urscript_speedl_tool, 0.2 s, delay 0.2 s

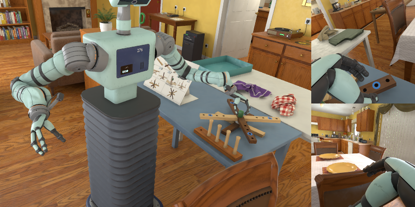R -292 494 631, 66 66 -37, -24 -28 -93, 81, tips 13 -10 103, 18 89 104, 3 90 105. L 485 631 1142, 4 87 -48, -100 0 -8, 34, tips 13 -16 104, 20 -63 105, 5 -63 105. Base. Camera 1606, 2 47 88, 100 -5 0

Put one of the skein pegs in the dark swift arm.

speedl(in_tool([0.000, 0.000, 0.000, 0.00, 0.00, 0.00]), a=5) # right
rq_move(0) # right
set_thumb([0.000, 0.000, 0.000]) # right
set_index([0.000, 0.000, 0.000]) # right
set_middle([0.000, 0.000, 0.000]) # right
speedl(in_tool([0.173, 0.096, 0.127, 0.00, 0.07, -0.03]), a=5) # left
rq_move(143) # left
set_thumb([0.000, 0.000, 0.000]) # left
set_index([0.000, 0.000, 0.000]) # left
set_middle([0.000, 0.000, 0.000]) # left
set_base([0.000, 0.000, 0.00])
